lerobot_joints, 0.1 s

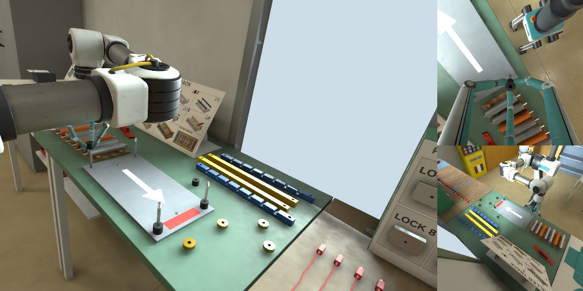R joints 100 -2 -84 88 -86 96 143, 401 195 97, 0 0 -100, -61 79 0, 18, tips 0 -14 198, 13 8 199, -14 9 199. Torso joints 280. Base. Camera 232 -589 453, 62 69 -38, 78 -61 16
{"j1.pos": 99.7, "j2.pos": -1.8, "j3.pos": -83.9, "j4.pos": 87.9, "j5.pos": -86.4, "j6.pos": 96.2, "j7.pos": 142.6, "grip.pos": 10, "thumb_x.pos": 0.0, "thumb_y.pos": -13.8, "thumb_z.pos": 198.4, "index_x.pos": 12.7, "index_y.pos": 7.9, "index_z.pos": 199.2, "middle_x.pos": -14.4, "middle_y.pos": 8.5, "middle_z.pos": 199.3, "t1.pos": 280.3, "forward.pos": 0.0, "left.pos": 0.0, "turn_left.pos": 0.0}

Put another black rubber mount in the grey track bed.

{"j1.pos": 98.9, "j2.pos": -1.7, "j3.pos": -84.5, "j4.pos": 88.1, "j5.pos": -87.1, "j6.pos": 95.5, "j7.pos": 142.6, "grip.pos": 2, "thumb_x.pos": 0.0, "thumb_y.pos": -5.9, "thumb_z.pos": 195.8, "index_x.pos": -1.1, "index_y.pos": 1.3, "index_z.pos": 194.2, "middle_x.pos": 0.5, "middle_y.pos": 0.5, "middle_z.pos": 193.3, "t1.pos": 280.3, "forward.pos": 0.0, "left.pos": -0.1, "turn_left.pos": 0.0}
